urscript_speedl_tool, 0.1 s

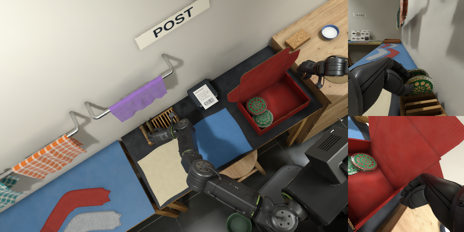R 327 1349 654, 0 100 1, -74 -1 67, 4, tips 13 31 105, 18 47 105, 3 48 106, -11 48 102, -23 50 92. L -382 1404 454, -58 68 45, 74 19 65, 18, tips 13 -24 105, 18 -55 105, 4 -55 105, -11 -55 102, -24 -57 92. Base. Camera 1502, -18 92 35, 98 19 0

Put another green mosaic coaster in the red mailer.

speedl(in_tool([0.000, 0.000, 0.000, 0.00, 0.00, 0.00]), a=5) # right
rq_move(243) # right
set_thumb([0.000, 0.000, 0.000]) # right
set_index([0.000, 0.000, 0.000]) # right
set_middle([0.000, 0.000, 0.000]) # right
set_ring([0.000, 0.000, 0.000]) # right
set_little([0.000, 0.000, 0.000]) # right
speedl(in_tool([0.000, 0.006, 0.025, 0.00, 0.00, 0.00]), a=5) # left
rq_move(197) # left
set_thumb([0.000, 0.000, 0.000]) # left
set_index([0.000, 0.000, 0.000]) # left
set_middle([0.000, 0.000, 0.000]) # left
set_ring([0.000, 0.000, 0.000]) # left
set_little([0.000, 0.000, 0.000]) # left
set_base([0.000, 0.000, 0.00])
